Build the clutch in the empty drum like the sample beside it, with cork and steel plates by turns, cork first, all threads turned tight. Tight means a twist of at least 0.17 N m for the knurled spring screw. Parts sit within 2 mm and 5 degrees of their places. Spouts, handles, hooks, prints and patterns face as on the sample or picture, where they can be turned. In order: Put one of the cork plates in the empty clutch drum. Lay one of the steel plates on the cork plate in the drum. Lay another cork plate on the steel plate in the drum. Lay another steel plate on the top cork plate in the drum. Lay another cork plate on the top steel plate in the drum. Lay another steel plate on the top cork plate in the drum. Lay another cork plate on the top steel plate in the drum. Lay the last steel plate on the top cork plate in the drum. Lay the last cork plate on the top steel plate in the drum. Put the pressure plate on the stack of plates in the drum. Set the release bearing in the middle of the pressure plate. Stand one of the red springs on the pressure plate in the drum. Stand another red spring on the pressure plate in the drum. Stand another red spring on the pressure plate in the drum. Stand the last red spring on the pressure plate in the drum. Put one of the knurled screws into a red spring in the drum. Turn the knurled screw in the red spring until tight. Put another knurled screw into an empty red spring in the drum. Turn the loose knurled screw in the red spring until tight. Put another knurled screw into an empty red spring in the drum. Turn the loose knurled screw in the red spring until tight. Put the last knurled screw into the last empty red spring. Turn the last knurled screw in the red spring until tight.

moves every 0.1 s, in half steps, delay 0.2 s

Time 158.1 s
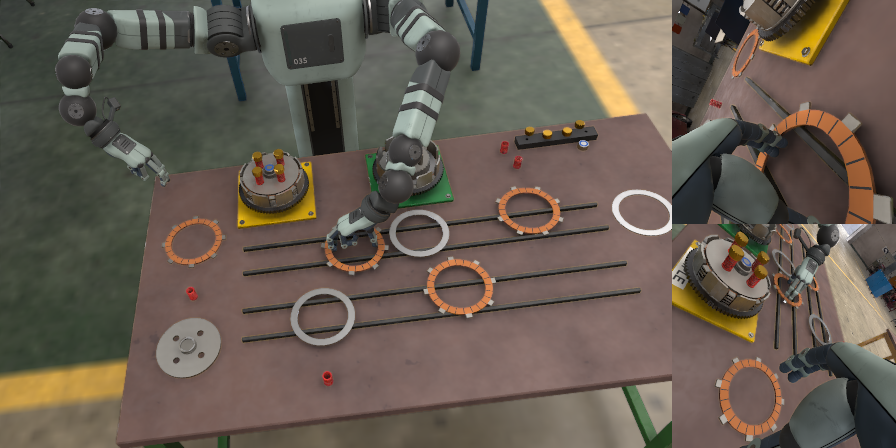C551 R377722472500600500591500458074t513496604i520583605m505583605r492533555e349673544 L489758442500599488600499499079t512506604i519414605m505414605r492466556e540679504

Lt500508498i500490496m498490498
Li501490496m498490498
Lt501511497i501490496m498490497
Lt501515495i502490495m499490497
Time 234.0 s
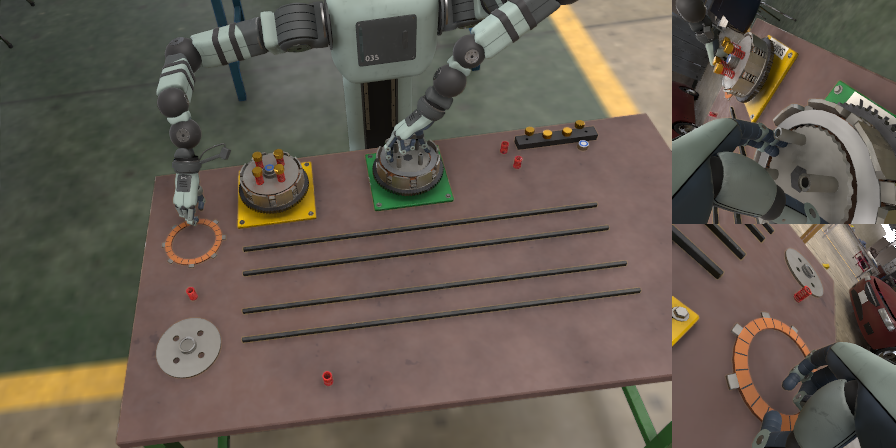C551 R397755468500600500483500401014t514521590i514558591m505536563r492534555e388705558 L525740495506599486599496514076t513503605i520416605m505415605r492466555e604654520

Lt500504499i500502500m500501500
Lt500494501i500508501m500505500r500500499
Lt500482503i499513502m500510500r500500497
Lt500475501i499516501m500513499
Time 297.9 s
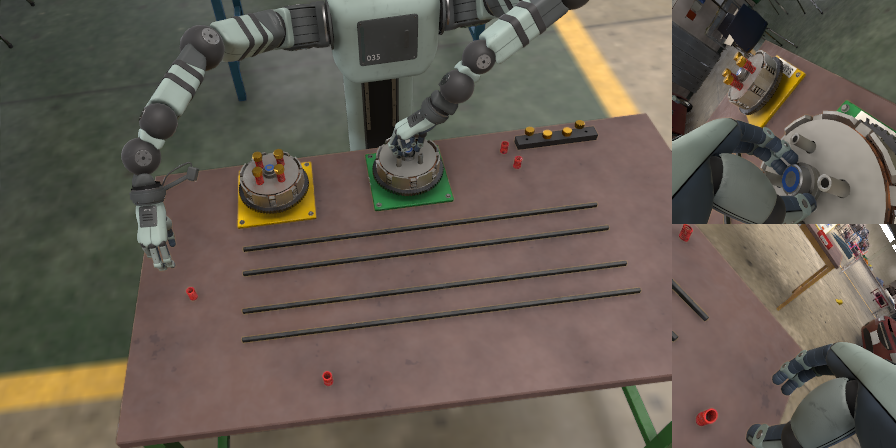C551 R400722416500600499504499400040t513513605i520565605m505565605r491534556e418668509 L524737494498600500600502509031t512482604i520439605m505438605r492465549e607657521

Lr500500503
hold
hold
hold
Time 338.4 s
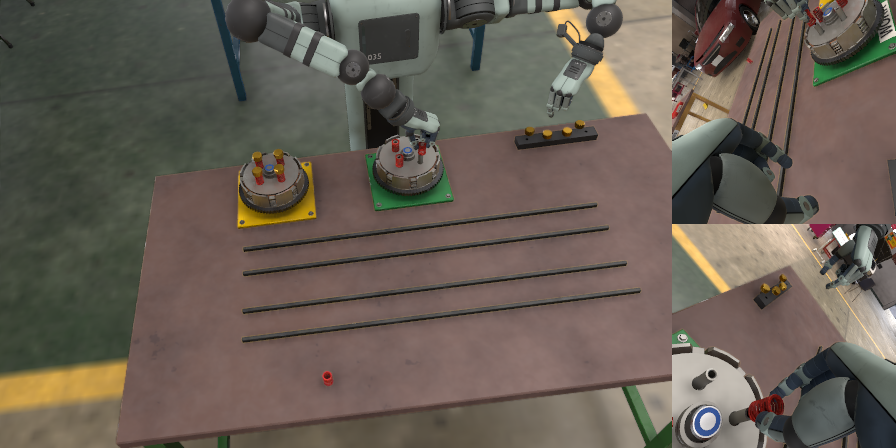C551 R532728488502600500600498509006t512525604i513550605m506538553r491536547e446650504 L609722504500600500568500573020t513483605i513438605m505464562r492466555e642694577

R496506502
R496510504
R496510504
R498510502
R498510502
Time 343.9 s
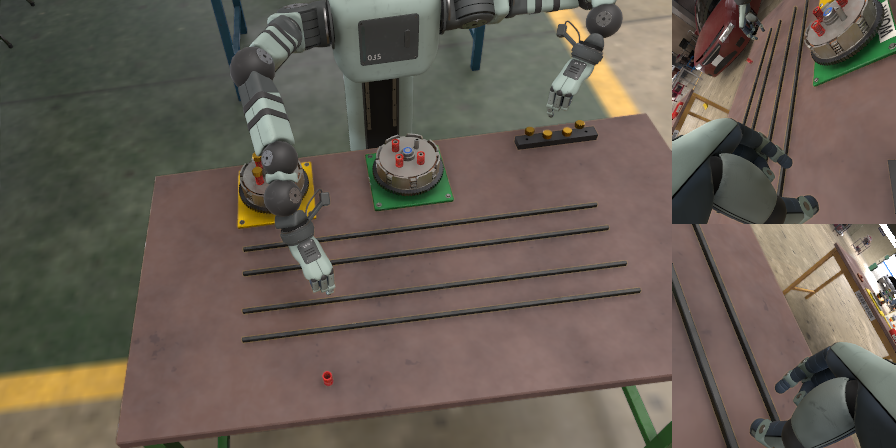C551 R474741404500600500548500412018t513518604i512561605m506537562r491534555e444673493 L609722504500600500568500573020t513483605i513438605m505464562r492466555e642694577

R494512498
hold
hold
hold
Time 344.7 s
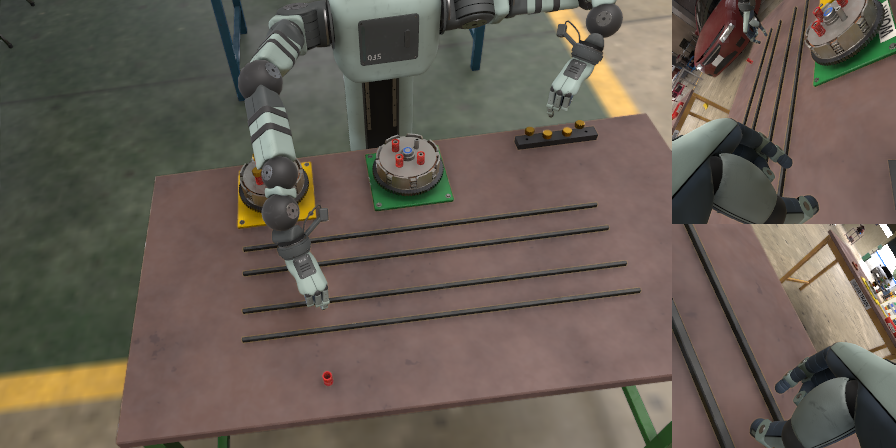C551 R472746401500600499544499410018t513518604i512561605m506537562r491534555e447679490 L609722504500600500568500573020t513483605i513438605m505464562r492466555e642694576

B543500498
B547499498
B548499498
B544500498
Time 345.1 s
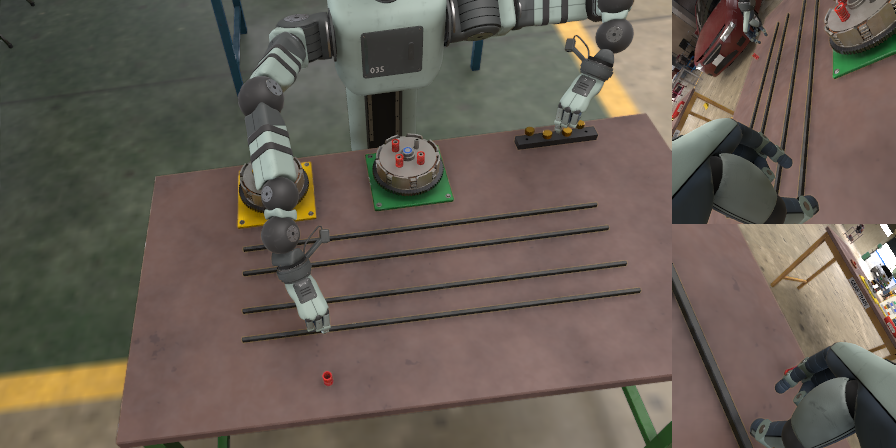C551 R473747385500600500544500410018t513518604i512561605m506537562r491534555e448680477 L610722487500600500568500573020t513483605i513438605m505464562r492466555e643694562

B538500499
B528500499
B517500499
hold
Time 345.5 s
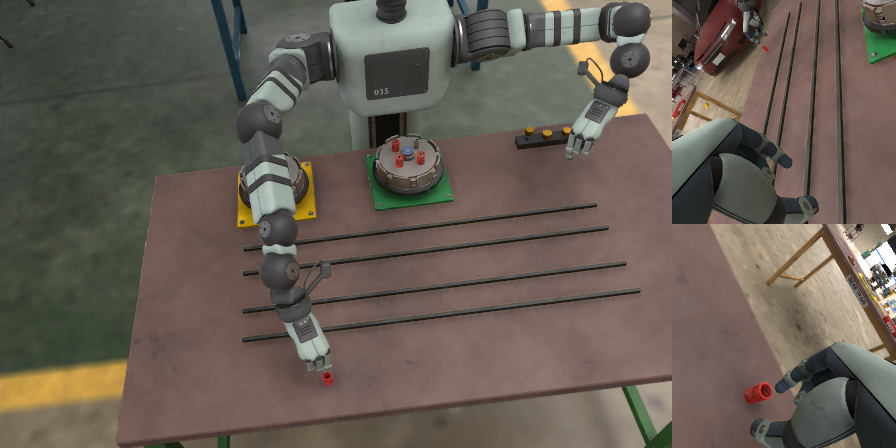C551 R473747367500600500543500410018t513518604i512561605m506537562r491534555e449679459 L611722468500600500569500573020t513483605i513438605m505464562r492466555e645694543

hold
hold
hold
hold
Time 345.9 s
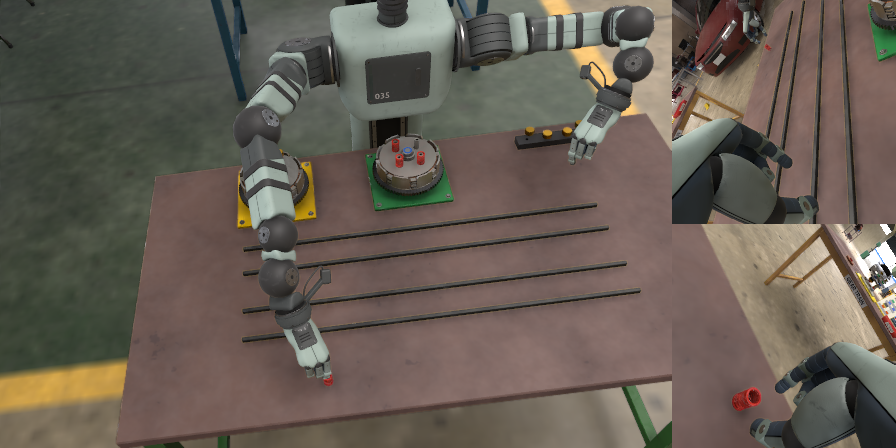C551 R473746365500600499543499410018t513518604i512561605m506537562r491534555e449678455 L611722466500600500569500573020t513483605i513438605m505464562r492466555e645694538

hold
hold
hold
hold
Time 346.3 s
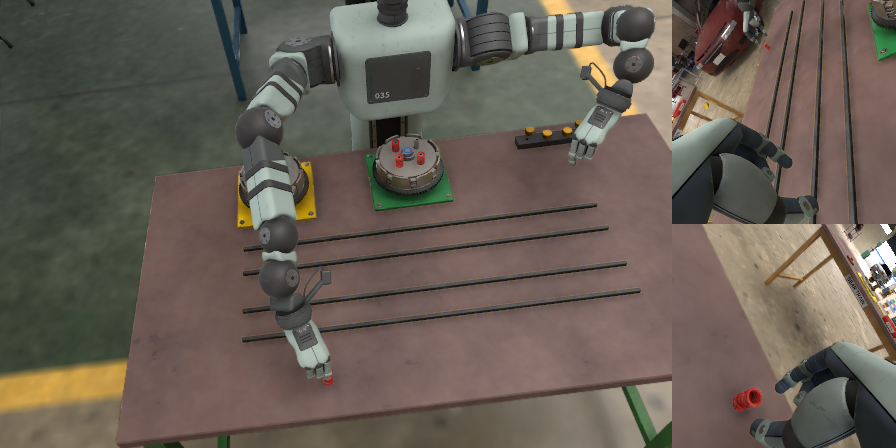C551 R473747364500600500543500410018t513518604i512561605m506537562r491534555e449679454 L611722465500600500569500573020t513483605i513438605m505464562r492466555e645694538

hold
R510518492
R519536485500498500500
R516540491
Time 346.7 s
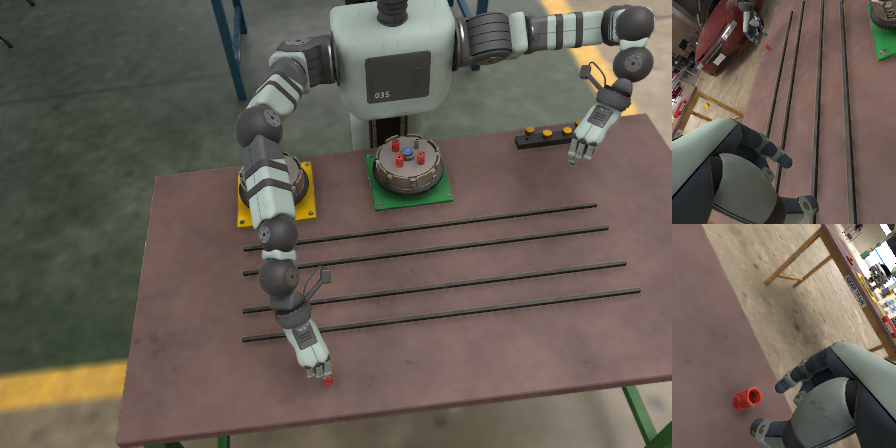C551 R474748364500600500543499410018t513518604i512561605m506537562r491534555e451681454 L611722466500600500569500573020t513483605i513438605m505464562r492466555e645694538

R506534498
R498520504500500500500
hold
hold
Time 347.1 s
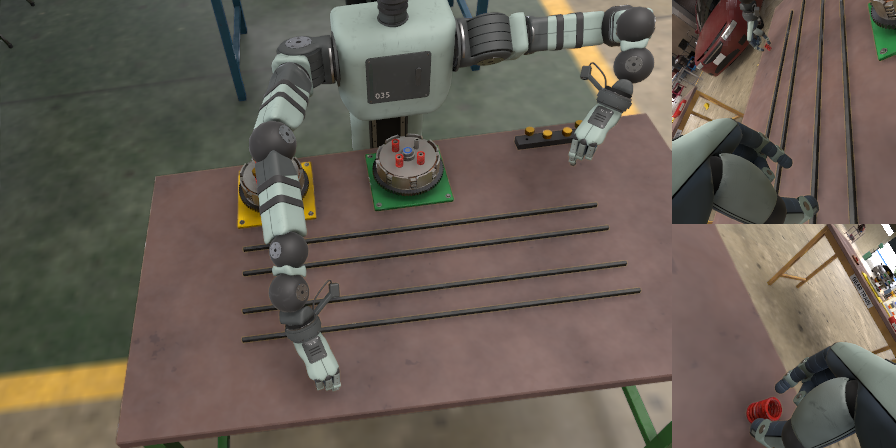C551 R476755362500600500544500410018t513518604i512561605m506537562r491534555e455687452 L611722466500600500569500573020t513483605i513438605m505464562r492466555e645694538

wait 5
R498498504
hold
hold
Rt500503500i500496500
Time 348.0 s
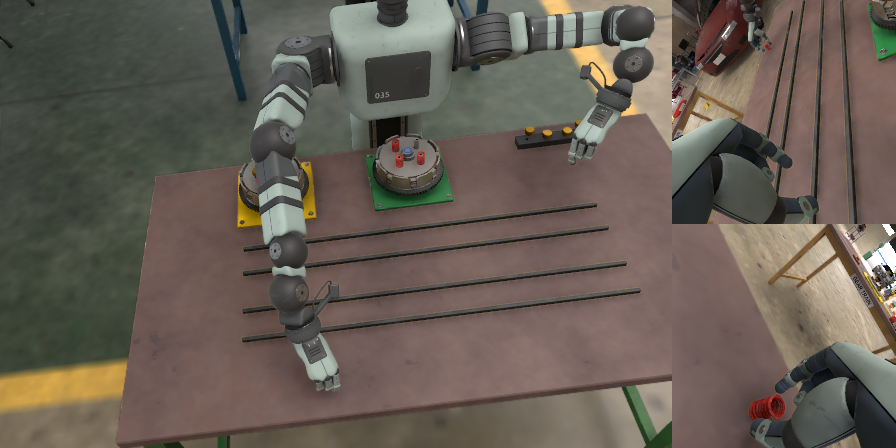C551 R476755362500600500544500410018t513518604i512561605m506537562r491534555e455687452 L611722466500600500569500573020t513483605i513438605m505464562r492466555e645694538

Rt500505500i500494500
Ri500494500
Rt500504500i501494500
Rt500504500i501494500
Rt500504500i501494500
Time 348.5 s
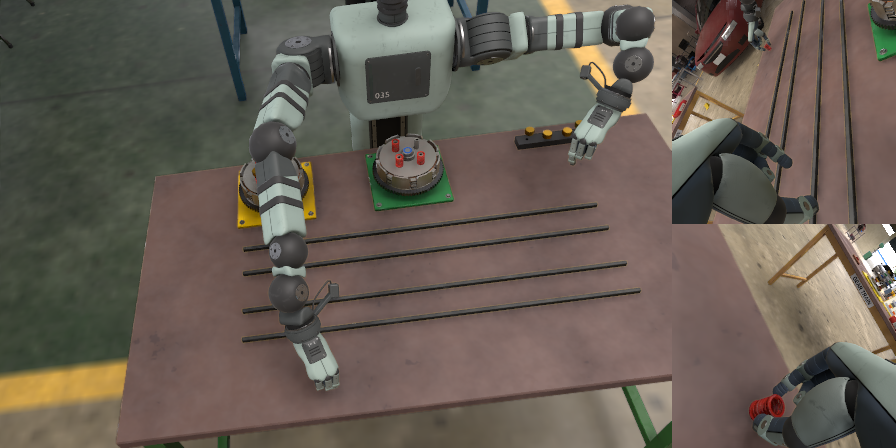C551 R476755362500600500544500410011t513522604i513555606m506537562r491534555e455687452 L611722466500600500569500573020t513483605i513438605m505464562r492466555e645694538

Rt499500500i500497500
Rt500505499i500494498r500500499
Rt501510497i501490496m500500497r500500497
Rt502514495i502488495
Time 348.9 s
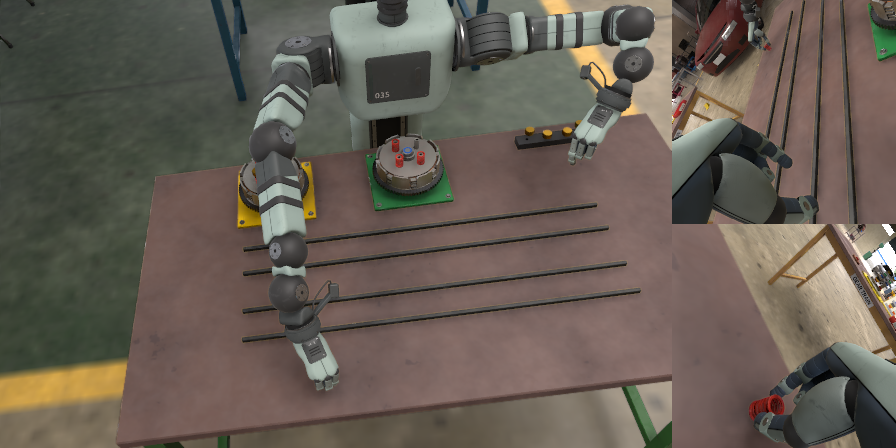C551 R476755362500600500544500410008t512523605i513551606m506537562r491534555e455687452 L611722466500600500569500573020t513483605i513438605m505464562r492466555e645694538

Rr500500498
Rt502514496i502488496m500500497r500500498
Rr500500498
Rt501513497i502487496m500500497r500500498
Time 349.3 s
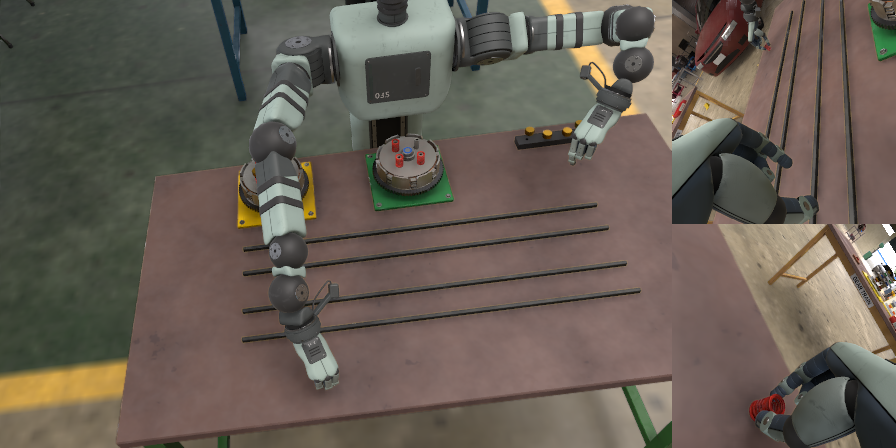C551 R476755362500600500544500410006t513525604i513550605m506537559r491534552e455687452 L611722466500600500569500573020t513483605i513438605m505464562r492466555e645694538

hold
R498488504m500500498r500501498
R500470506
R505452516500496500500t502513496m500500498r500501498
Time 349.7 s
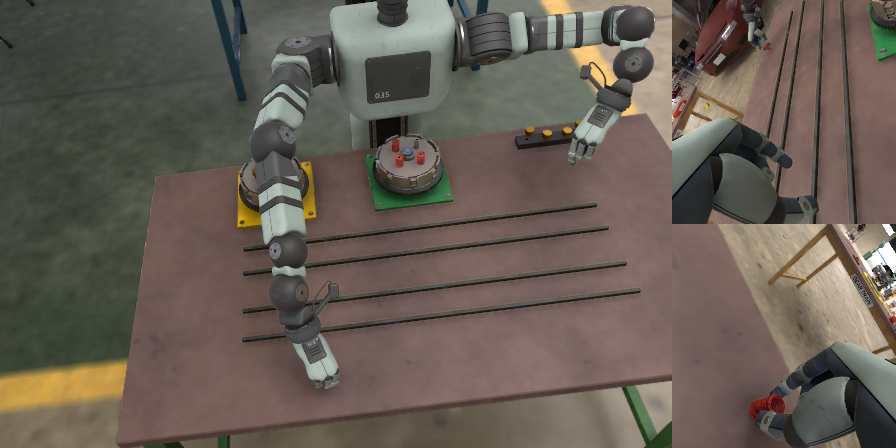C551 R476755362500600500544500410006t512525604i513550606m506537556r491534550e455687452 L611722466500600500569500573020t513483605i513438605m505464562r492466555e645694538

R515440533500488500500
R526438551500480498500
R539440570500472498500m500501499r500501499
R547448582500468500500
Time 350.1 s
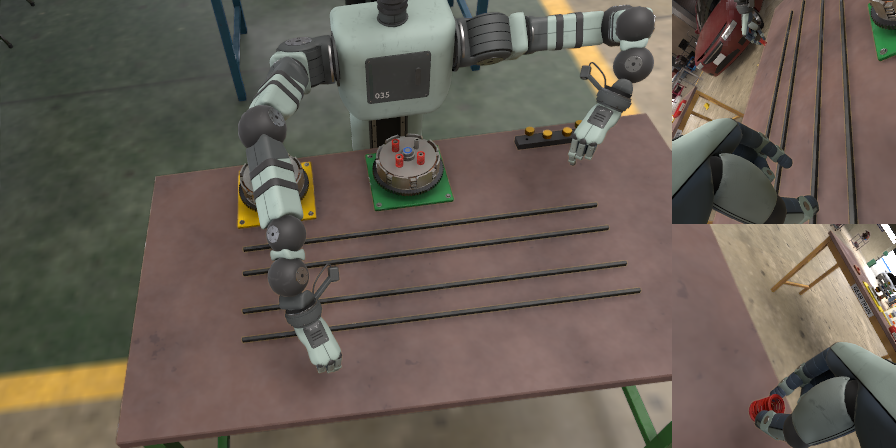C551 R479744367500600500550500413006t513525604i513550606m506537554r491535548e451678454 L611722466500600500569500573020t513483605i513438605m505464562r492466555e645694538

R550456586500466500500
R554464588502464498500e471460529
R554468590502462498500e475468527
R552472592500464498500e481470525
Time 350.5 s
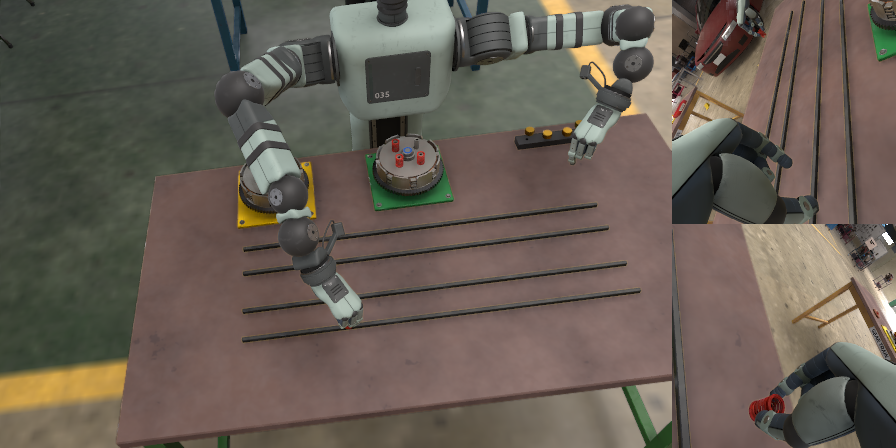C551 R489734384500600499569499428006t513525604i513550606m506538553r491536547e443664461 L611722466500600500569500573020t513483605i513438605m505464562r492466555e645694538

R554474594500464498500e487472523
R556478594500462498500e493476518
R556482592502462498500e497480514
R554482592502462500500e501482512
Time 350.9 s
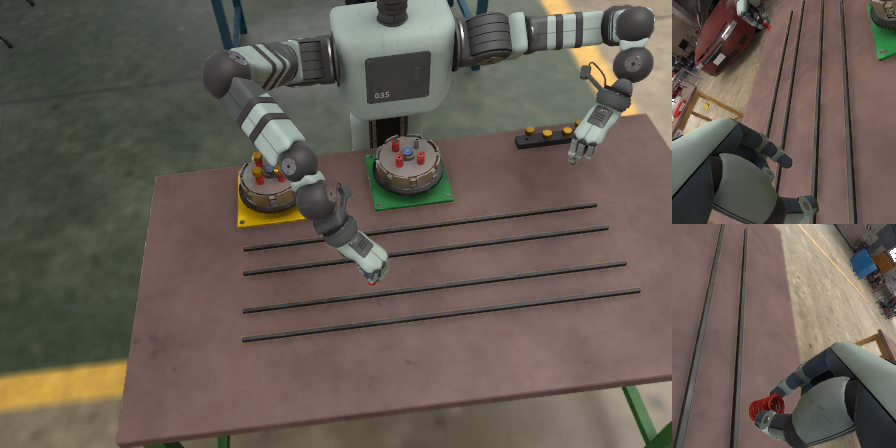C551 R502728404501600499586499449006t513525604i513550606m506538553r491536547e438656467 L611722466500600500569500573020t513483605i513438605m505464562r492466555e645694538

R554484592500462500500
R556488592500462498500
R556490592500462498500
R552494588500464498500
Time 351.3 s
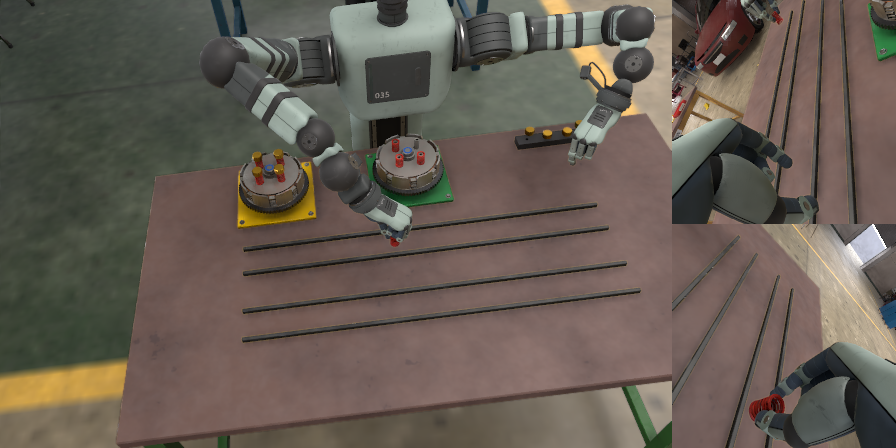C551 R516725427501600500598498480006t513525604i513550606m506538553r491536547e438651471 L611722466500600500569500573020t513483605i513438605m505464562r492466555e645694538

R547498580500468498500
R537502566500474500500
R528506551500480500500
R517506533502488498500
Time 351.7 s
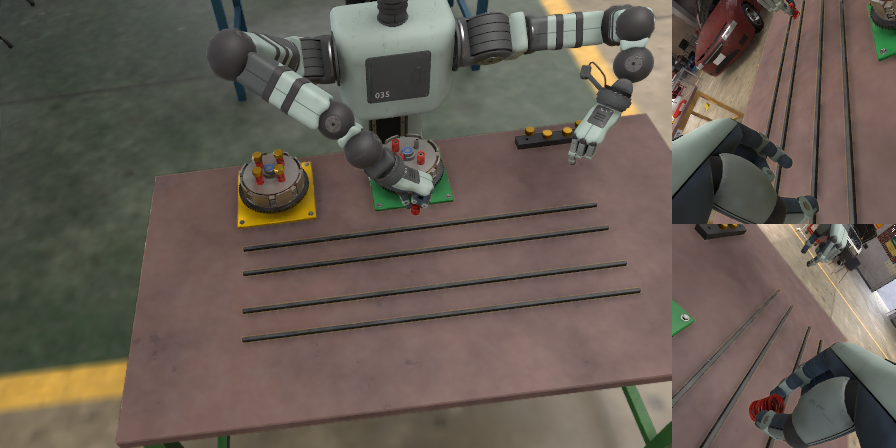C551 R526724444502600500600498504006t513525604i513550606m506538553r491536547e443648471 L611722466500600500569500573020t513483605i513438605m505464562r492466555e645694538

hold
hold
hold
hold
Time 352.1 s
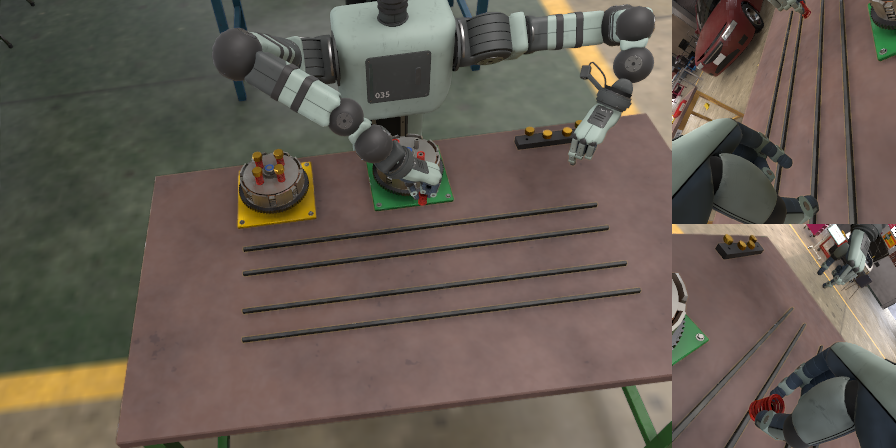C551 R529725448502600501600498509006t513525604i513550606m506538553r491536547e444648471 L611722466500600500569500573020t513483605i513438605m505464562r492466555e645694538

hold
hold
R498500500
hold
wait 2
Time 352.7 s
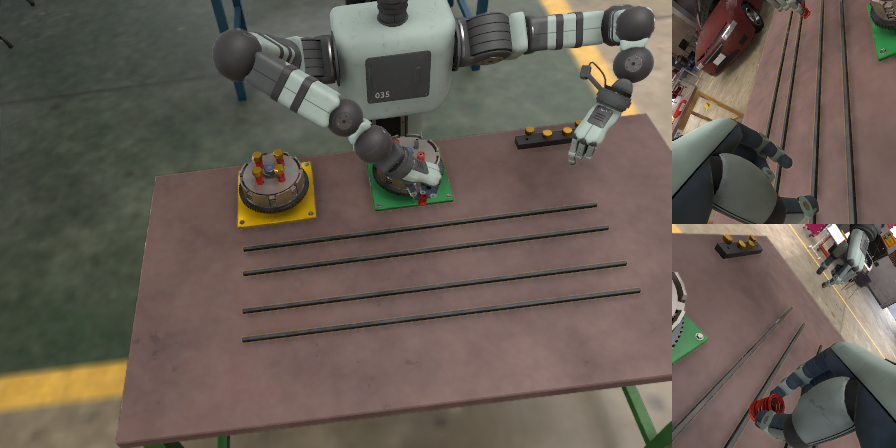C551 R529725448502600501600497509006t513525604i513550606m506538553r491536547e444648471 L611722466500600500569500573020t513483605i513438605m505464562r492466555e645694538

B497500500
B487502500
B473504500
B460505500
B449506501
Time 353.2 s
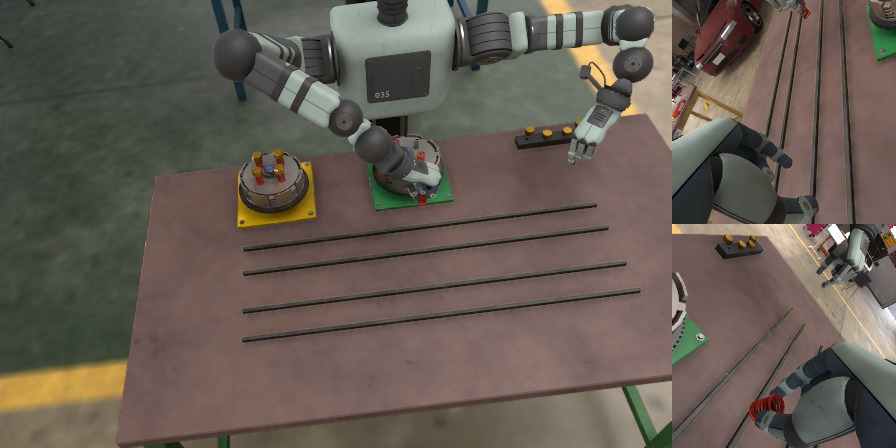C551 R529726449502600501600497509006t513525604i513550606m506538553r491536547e444648473 L611722467500600500569500573020t513483605i513438605m505464562r492466555e645694540

R498496508498500500500 B443507501
B440507501
B441507501
B445507501
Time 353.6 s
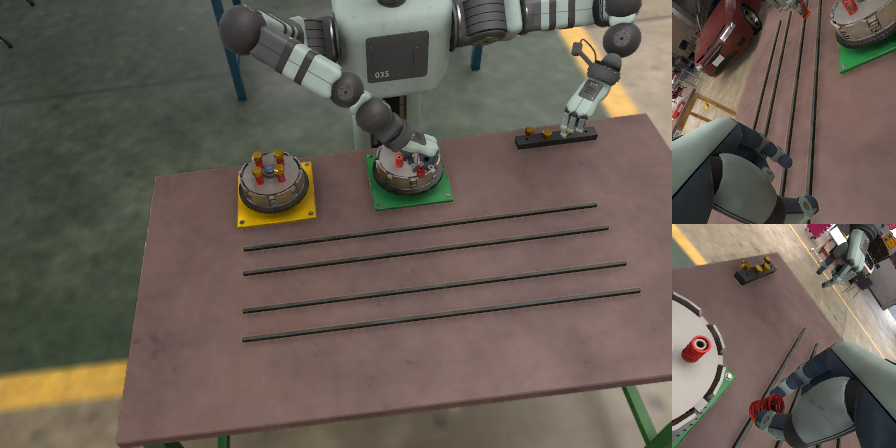C551 R530725471502600500600498509006t513525604i513550606m506538553r491536547e445648494 L612722489500600500569500573020t513483605i513438605m505464562r492466555e646694562

B452506500
B463505500
B476503500
B490501500
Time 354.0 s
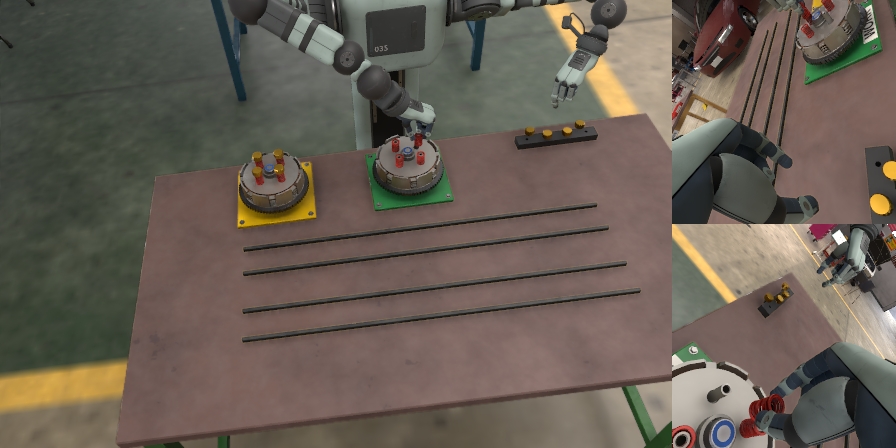C551 R531725495502600500600498509006t513525604i513550606m506538553r491536547e446648518 L614722514500600500569500573020t513483605i513438605m505464562r492466555e647694586

hold
hold
hold
hold
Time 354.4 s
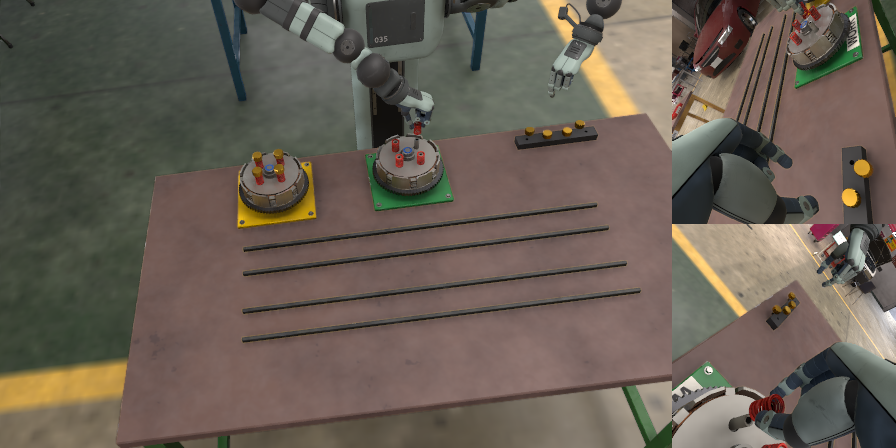C551 R531725502502600500600498509006t513525604i513550606m506538553r491536547e446648524 L614722520500600500569500573020t513483605i513438605m505464562r492466555e647694592

hold
hold
hold
hold
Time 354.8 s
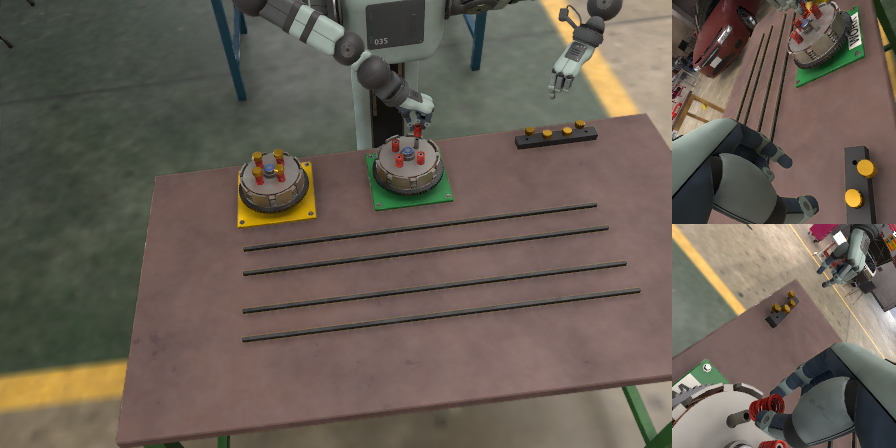C551 R531725501502600500600498509006t513525604i513550606m506538553r491536547e446648524 L614722520500600500569500573020t513483605i513438605m505464562r492466555e647694592

hold
hold
R498502504
R498506502
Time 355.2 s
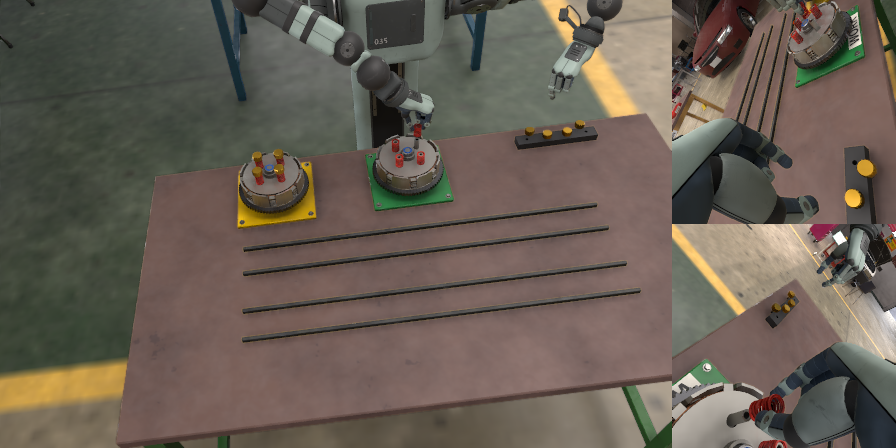C551 R531725501502600500600498509006t513525604i513550606m506538553r491536547e446648524 L614722519500600500569500573020t513483605i513438605m505464562r492466555e647694592

R496510500
R496510500
R496510502
R498510502
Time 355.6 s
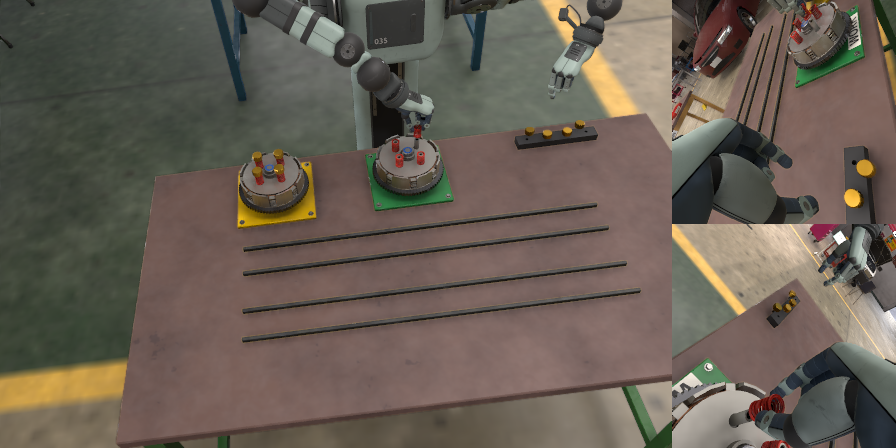C551 R531727501502600500600498509006t513525604i513550606m506538553r491536547e447649523 L614722520500600500569500573020t513483605i513438605m505464562r492466555e647694592

R498510502
R498510502
R498508502
R498508502
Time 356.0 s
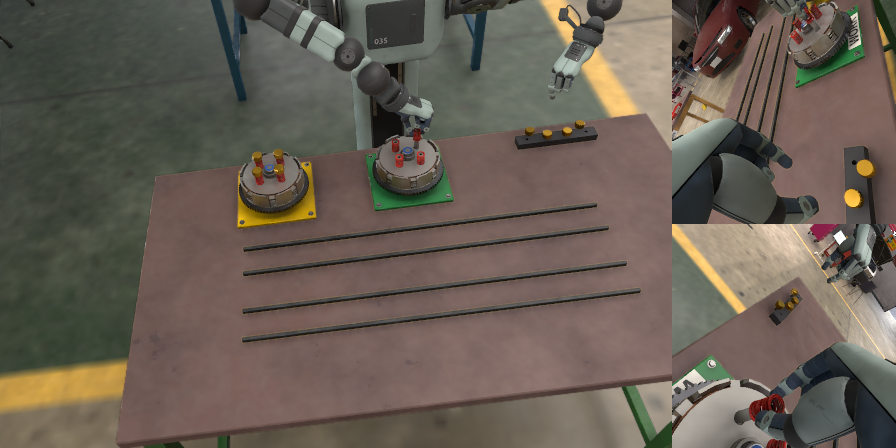C551 R531729501502600500600498509006t513525604i513550606m506538553r491536547e447650522 L614722520500600500569500573020t513483605i513438605m505464562r492466555e647694592

R498510502
R498510502
R498510502
R498510502
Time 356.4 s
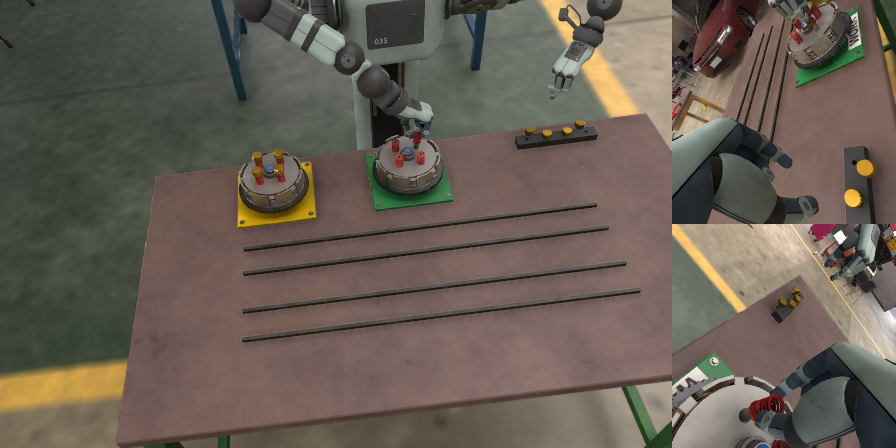C551 R531731501502600500600498509006t513525604i513550606m506538553r491536547e447651522 L614722520500600500569500573020t513483605i513438605m505464562r492466555e647694592

R498508502
R498508502
R498510502
R496510504
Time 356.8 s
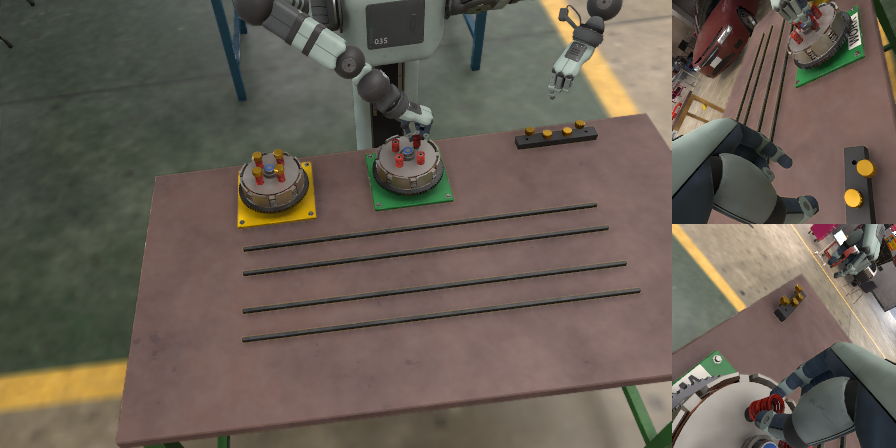C551 R531734501502600500600498509006t513525604i513550606m506538553r491536547e448652521 L614722520500600500569500573020t513483605i513438605m505464562r492466555e647694592

hold
R498500502
hold
hold
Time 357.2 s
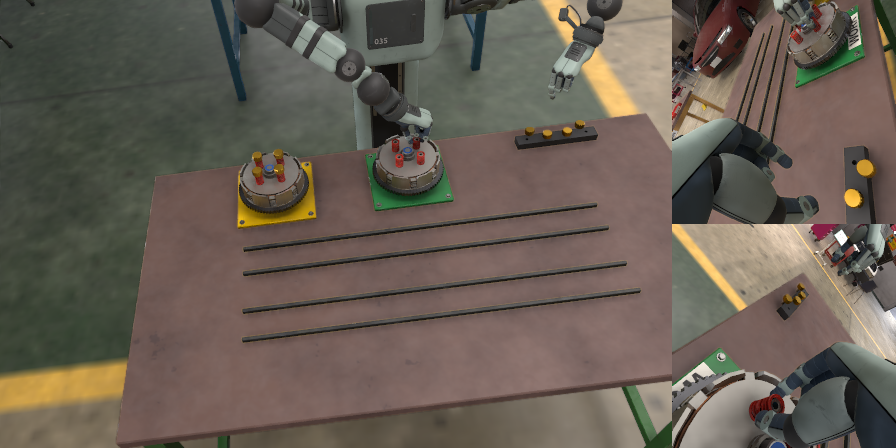C551 R531736501502600500600498509006t513525604i513550606m506538553r491536547e448653520 L614722520500600500569500573020t513483605i513438605m505464562r492466555e647694592

Rt501510497i502489496 L486514507
Rt501504499i501496499 L473534513
Rt500499500i500501500 L467552515500498500500
L465562517
R498494502i500501500 L471568515
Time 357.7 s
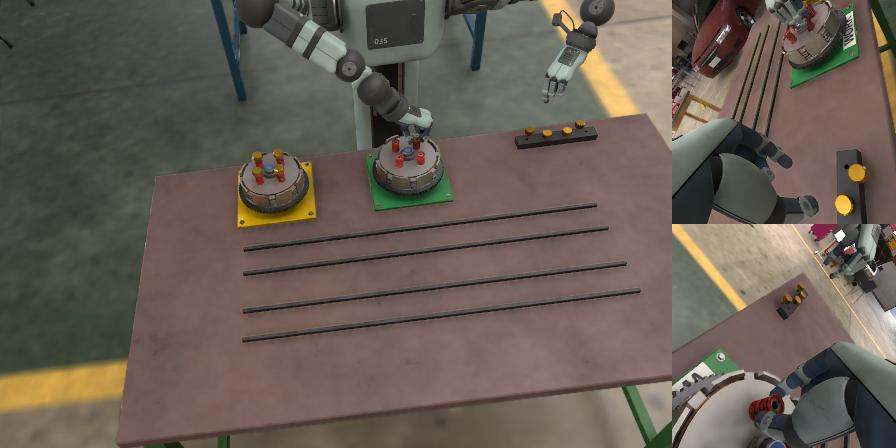C551 R531736501502600500600498509007t513524604i513551606m506538553r491536547e448653520 L610727521500600500568500573020t513483605i513438605m505464562r492466555e647696593

R498488502t500499500 L478566511
R496470502t500497500i499502500 L486554507
R488452499500502500500t500494500i499508499m500500502r500499502 L492540504
R464446494500508500500t500492500i499510500m500497504r500498505 L496522504
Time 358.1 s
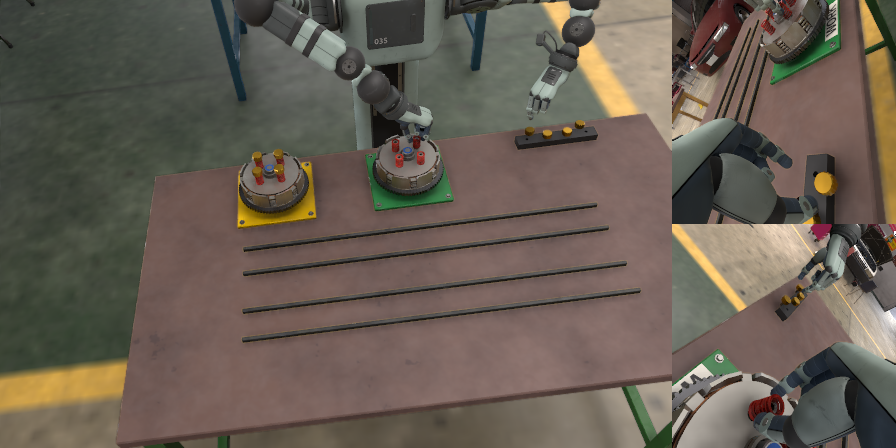C551 R531734501502600500600498509010t513523605i513553606m506538553r491536547e448652520 L605742523500600500568500573020t513483605i513438605m505464562r492466555e646702598

R436446489500512500500t500490500i500511500m500499503r500498505
R415456486500516500500t500489500i500510500m499499506r500499505
R401466484500518502500t500490500i500510500e424502549
R397478484500520502500t500494500m500500504r500500502
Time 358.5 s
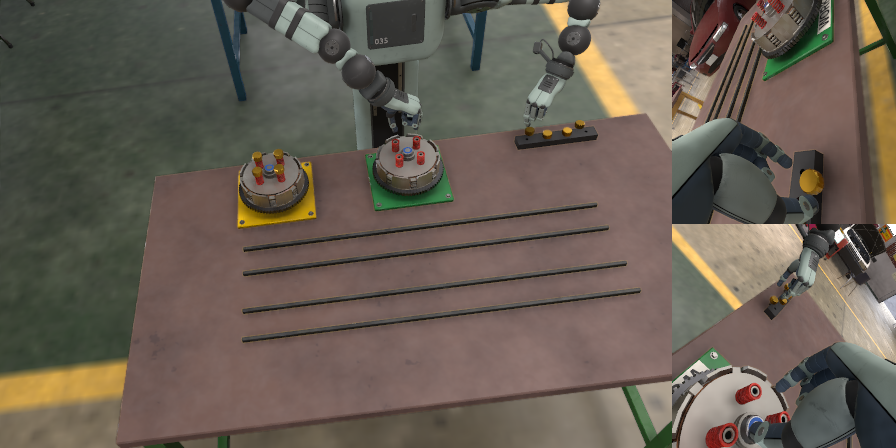C551 R521723499502600500600498503024t513513605i512564606m506536557r491534552e440647527 L605746524500600500568500573020t513483605i513438605m505464562r492466555e646704600

R397484482500520502500t500498500
R395488481500520502500m500500501r500500501
R395492481500520502500
R395496481500520502500
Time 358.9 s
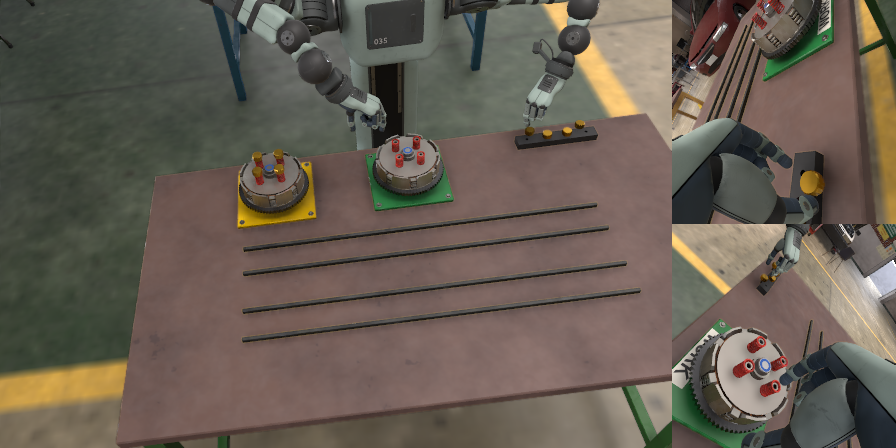C551 R496718494501600500599499486035t512506605i512572606m505536562r491534555e420650542 L604746524500600500568500573020t513483605i513438605m505464562r492466555e646704600

R395498481500520502500
R397502482500520502500
R399504482500520502500e465530533
R407506484500518502500e467538523
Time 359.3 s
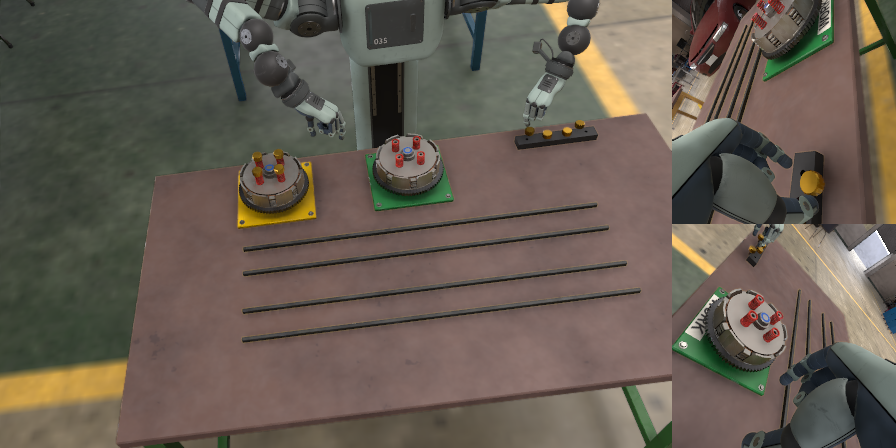C551 R476717490501600499596499472035t512506605i512572606m505536562r491534555e412653550 L604746524500600500568500573020t513483605i513438605m505464562r492466555e646704600

R421510487502514500500e471542513
R440516491502510500500e478540505
R460520494500508502500e484532501
R482512497e492516500
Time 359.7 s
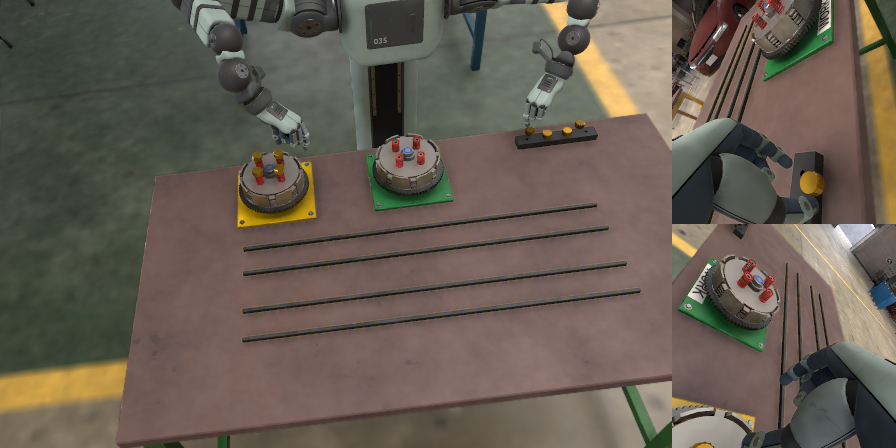C551 R457719486501600500592499461035t512506605i512572606m505536562r491534555e404662556 L604746524500600500568500573020t513483605i513438605m505464562r492466555e646704600

R496504502
hold
R500498502
hold
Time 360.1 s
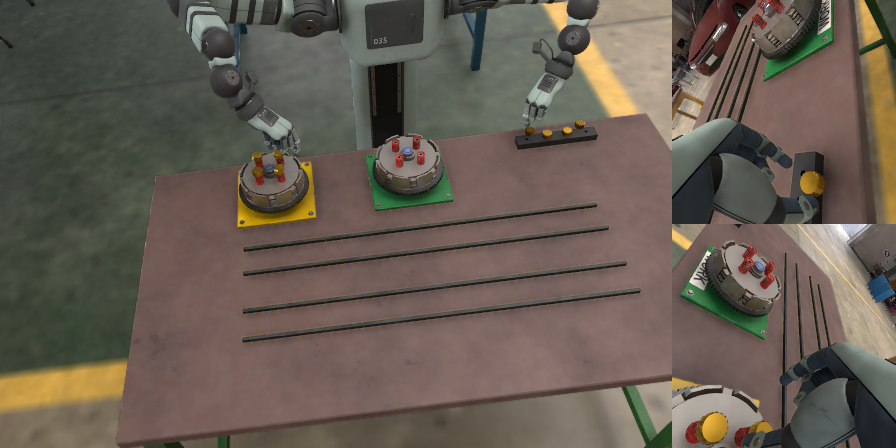C551 R453722486500600500591500458035t512506605i512572606m505536562r491534555e402666556 L604746524500600500568500573020t513483605i513438605m505464562r492466555e646703600

hold
L498498500
hold
hold
L498500502
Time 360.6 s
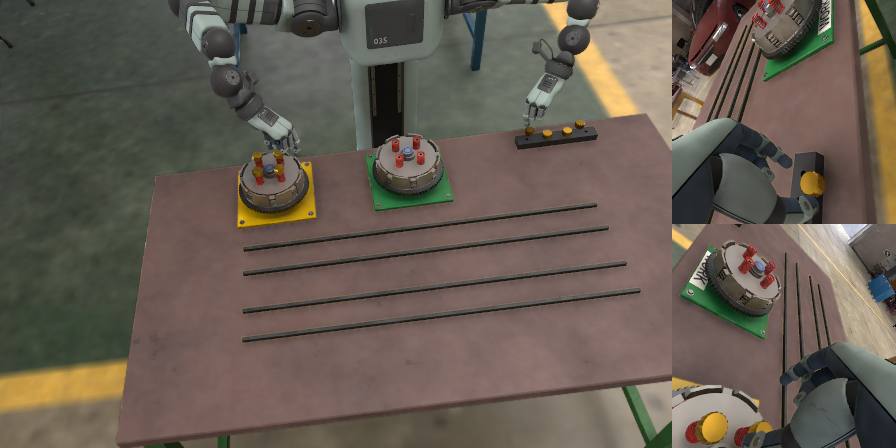C551 R453722486500600500591500458035t512506605i512572606m505536562r491534555e402666556 L604746523500600500568500573020t513483605i513438605m505464562r492466555e646703600

hold
hold
L498518494
L495536488
L496538492
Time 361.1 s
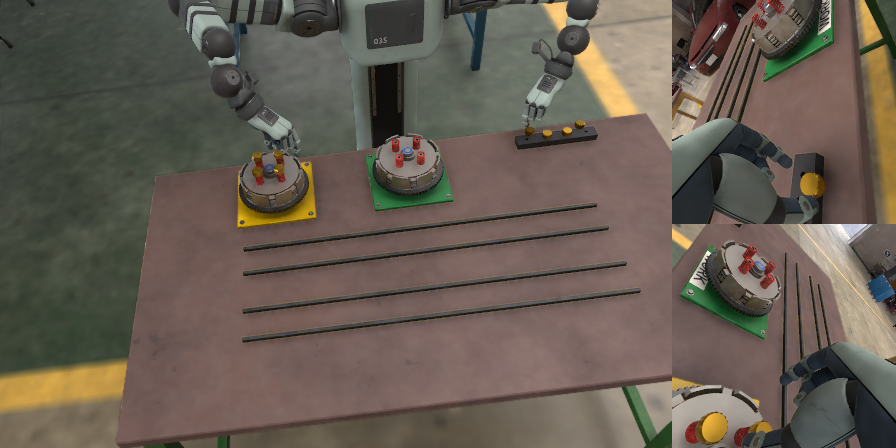C551 R453722486500600500591500458035t512506605i512572606m505536562r491534555e402666556 L604746523500600500568500573020t513483605i513438605m505464562r492466555e646703599

L498530498
L500516502
hold
hold
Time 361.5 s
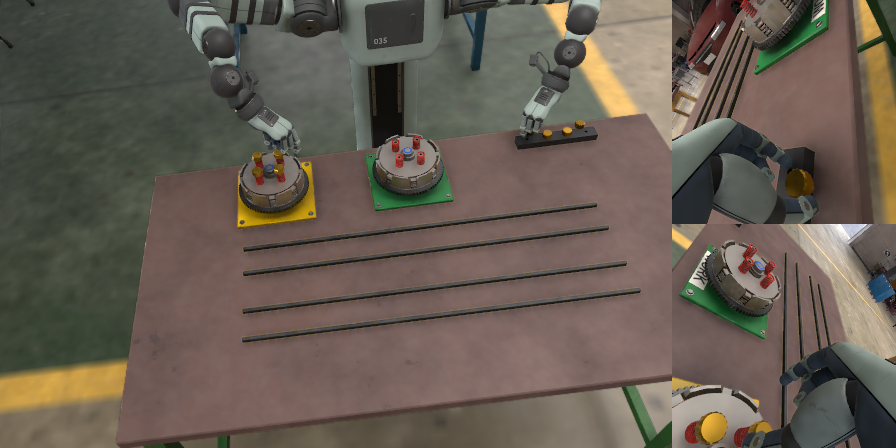C551 R453722486500600500591500458035t512506605i512572606m505536562r491534555e402666556 L603754521500600500568500573020t513483605i513438605m505464562r492466555e646703598

hold
Lt500498500i500501500
Lt500495500i500504500
Lt500495500
Lt500495500i500504500
Lt500495500i500504500
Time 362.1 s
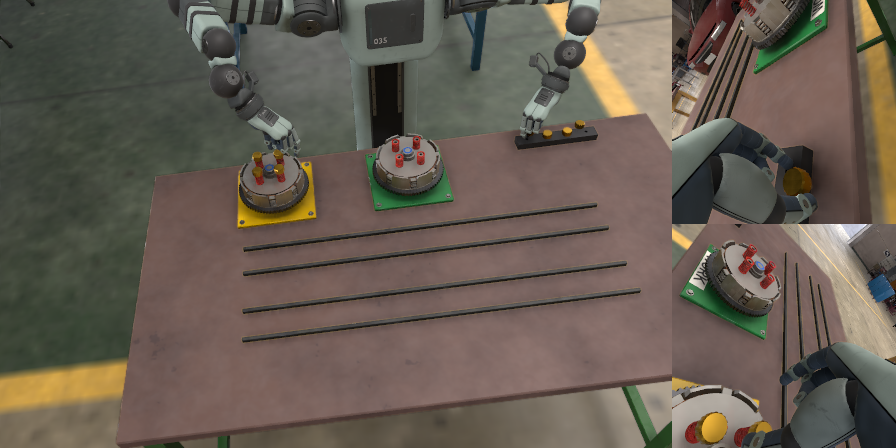C551 R453722486500600500591500458035t512506605i512572606m505536562r491534555e402666556 L603754521500600500568500573016t513480605i513440605m505464562r492466555e646703599

Li500504500
Lt500501500i500504500
Lt500496499i500503499
Lt500489497i501509498m500500498r500500498
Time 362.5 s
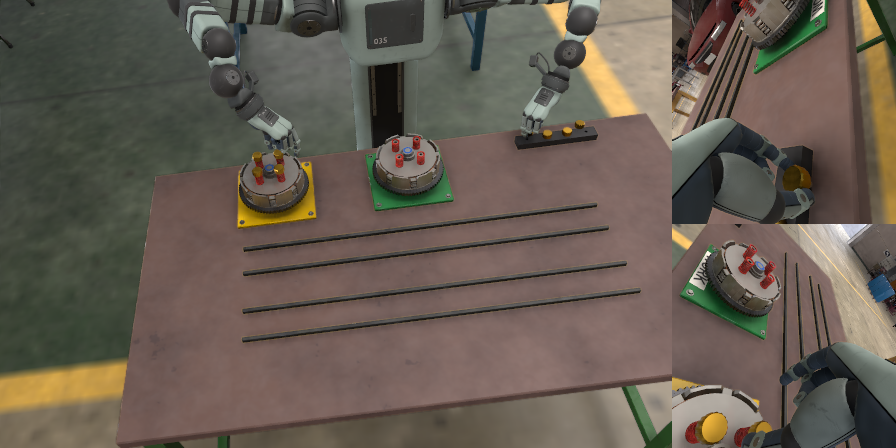C551 R453722486500600500591500458035t512506605i512572606m505536562r491534555e402666556 L603754521500600500568500573011t513477605i513443605m505464562r492466555e646703599

Lt501482494i502514495m500500497
Lt501482494i502515495r500500497
Li503516495m500500497
Lr500500498
